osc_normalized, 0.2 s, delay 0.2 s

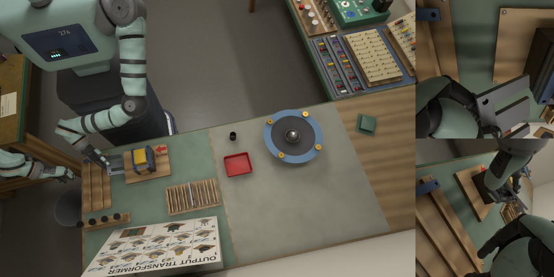R 427 -172 112, 30 2 -95, -2 100 2, 12, tips 13 22 105, 13 57 106, 5 36 62. L 407 -1 131, 72 69 -6, -19 27 94, 1, tips 13 -32 104, 17 -46 105, 4 -45 105. Base. Camera 776 392 1097, -38 1 -93, 20 98 -7

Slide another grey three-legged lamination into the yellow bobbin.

[0.000, 0.000, 0.000, 0.000, 0.000, 0.000, 0.70, 0.000, 0.000, 0.000, 0.000, 0.000, 0.000, 0.000, 0.000, 0.000, -0.042, 0.045, -0.072, 0.185, 0.100, -0.079, 1.00, 0.000, 0.000, 0.000, 0.000, 0.000, 0.000, 0.000, 0.000, 0.000, 0.000, 0.000, 0.000]
